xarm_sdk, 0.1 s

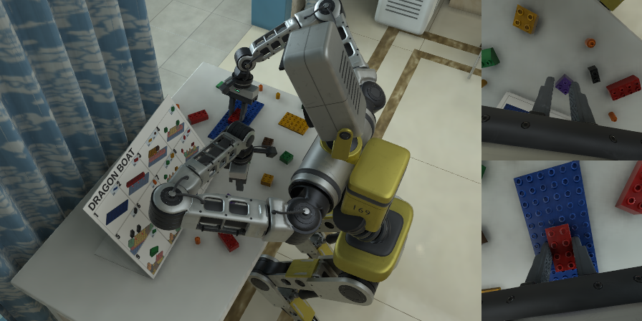R 448 -197 30, 1 27 -96, 100 -2 0, 31. L 280 80 91, 0 0 -100, -34 94 0, 24. Base. Camera -128 811 1274, 30 -54 -79, -88 -48 0
right.set_servo_cartesian([447.8, -196.9, 29.5, 179.9, -15.8, 89.0])
right.set_gripper_position(236)
left.set_servo_cartesian([280.0, 79.7, 91.1, 179.9, -0.2, -160.0])
left.set_gripper_position(186)
base.move(0.0, 0.0, 0.0)

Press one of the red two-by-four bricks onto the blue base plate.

right.set_servo_cartesian([447.9, -197.6, 24.5, 179.9, -15.8, 89.0])
right.set_gripper_position(0)
left.set_servo_cartesian([280.0, 79.6, 91.1, 179.9, -0.2, -160.0])
base.move(-0.1, 0.0, 0.0)
